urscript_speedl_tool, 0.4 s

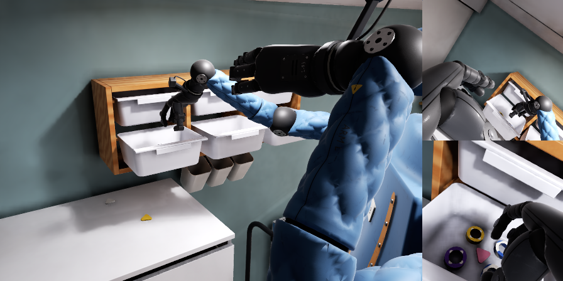R -127 304 1011, -18 97 -14, -51 2 86, 28, tips 17 16 108, 27 77 109, 6 44 75, -13 40 67. L 104 65 555, 7 27 96, 100 2 -8, 96, tips 17 13 122, 29 -106 124, 6 -107 125, -18 -107 121. Camera 1827, 0 32 95, 100 0 0

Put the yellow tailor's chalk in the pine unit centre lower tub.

speedl(in_tool([0.018, -0.186, 0.013, -0.50, 0.26, -0.36]), a=5) # right
rq_move(179) # right
set_thumb([0.000, 0.000, 0.000]) # right
set_index([0.000, 0.000, 0.000]) # right
set_middle([0.000, 0.000, 0.000]) # right
set_ring([0.000, 0.000, 0.000]) # right
speedl(in_tool([0.000, 0.000, 0.000, 0.00, 0.00, 0.00]), a=5) # left
rq_move(0) # left
set_thumb([0.000, 0.000, 0.000]) # left
set_index([0.000, 0.000, 0.000]) # left
set_middle([0.000, 0.000, 0.000]) # left
set_ring([0.000, 0.000, 0.000]) # left
